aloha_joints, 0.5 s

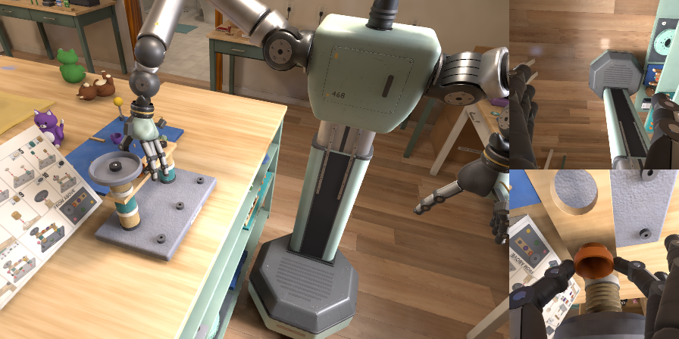R joints 7 123 -37 120 -32 5 30, 414 -546 1034, 35 -3 -94, 8 100 -1, 39, tips 0 -29 145, 23 81 144, 0 27 147, -23 77 145. L joints 143 49 -127 129 -74 29 -107, 415 251 1151, 0 0 -100, 0 -100 0, 126, tips 0 76 145, 23 -74 147, 0 -74 147, -23 -74 147. Torso joints 803. Base. Camera 980 -34 1611, -75 -22 -63, -33 94 7
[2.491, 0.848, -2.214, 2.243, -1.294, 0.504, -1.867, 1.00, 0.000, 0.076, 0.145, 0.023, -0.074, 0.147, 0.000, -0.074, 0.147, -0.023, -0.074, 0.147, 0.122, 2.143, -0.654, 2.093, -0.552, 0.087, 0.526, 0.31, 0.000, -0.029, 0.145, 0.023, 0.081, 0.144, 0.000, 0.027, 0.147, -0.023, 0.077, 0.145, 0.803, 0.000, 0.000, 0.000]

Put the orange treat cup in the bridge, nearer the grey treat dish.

[2.490, 0.847, -2.214, 2.242, -1.294, 0.504, -1.867, 1.00, 0.000, 0.076, 0.145, 0.023, -0.074, 0.147, 0.000, -0.074, 0.147, -0.023, -0.074, 0.147, 0.111, 2.124, -0.660, 2.088, -0.545, 0.068, 0.517, 0.19, 0.000, -0.020, 0.142, 0.023, 0.081, 0.144, 0.000, 0.013, 0.143, -0.023, 0.077, 0.145, 0.803, 0.000, 0.000, 0.000]
